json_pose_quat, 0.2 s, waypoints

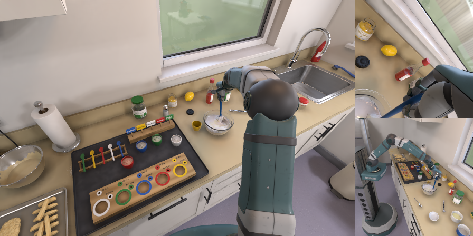R 742 -88 187, 4 -17 -98, 100 9 2, 0, tips 15 35 124, 24 52 126, 6 47 125. Base. Head -2 44. Camera 24 170 752, 71 -2 -70, -3 -100 0
{"arm": {"position": [0.742, -0.088, 0.187], "rotation": [0.073, 0.674, 0.733, -0.051], "gripper": 0.000, "thumb": [0.015, 0.035, 0.124], "index": [0.024, 0.052, 0.126], "middle": [0.006, 0.047, 0.125]}, "base": [0.000, 0.000, 0.000], "head": [-0.028, 0.776]}

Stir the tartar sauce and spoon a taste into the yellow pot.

{"arm": {"position": [0.726, -0.042, 0.192], "rotation": [0.079, 0.650, 0.755, -0.046], "thumb": [0.019, 0.047, 0.120], "index": [0.020, 0.039, 0.120], "middle": [0.006, 0.045, 0.124]}}
